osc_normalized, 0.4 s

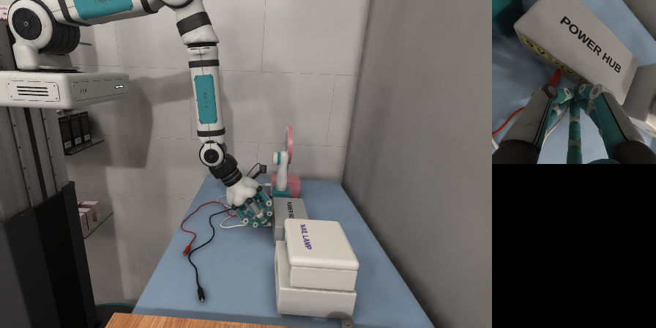R 632 3 42, 59 1 -81, -24 -96 -18, 9, tips 0 -12 145, 12 -4 145, 7 9 145, -7 12 145, -12 -6 146. Base. Camera 610 -741 467, -4 95 -32, 100 6 4

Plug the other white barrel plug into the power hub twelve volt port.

[0.020, -0.001, 0.003, 0.000, 0.000, 0.000, 1.00, 0.000, 0.006, -0.003, -0.008, 0.003, -0.009, -0.004, -0.008, 0.000, 0.004, -0.007, 0.000, 0.008, 0.003, -0.004, 0.000, 0.000, 0.000]
